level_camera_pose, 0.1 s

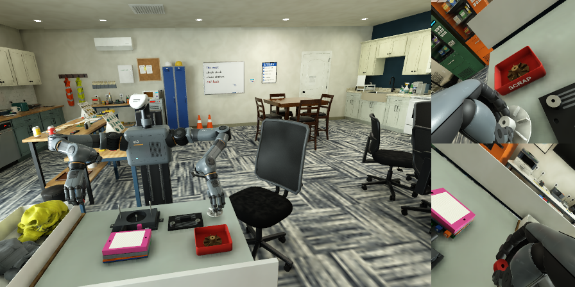R -618 505 897, 0 100 0, 15 0 -99, 16, tips 17 31 123, 25 62 124, 6 64 124, -14 59 121. L -29 624 995, 0 100 -1, -41 1 91, 16, tips 17 -31 123, 25 -63 124, 6 -65 124, -14 -58 121. Base. Camera 1491, -1 28 96, 100 4 0
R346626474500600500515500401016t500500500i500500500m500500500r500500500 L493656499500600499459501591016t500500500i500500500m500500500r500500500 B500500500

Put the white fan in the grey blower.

R346626474500600500515500401001t502513496i499491497m500496499 L484648498500600499461501592001t501495499i500504499m500502500r500499500
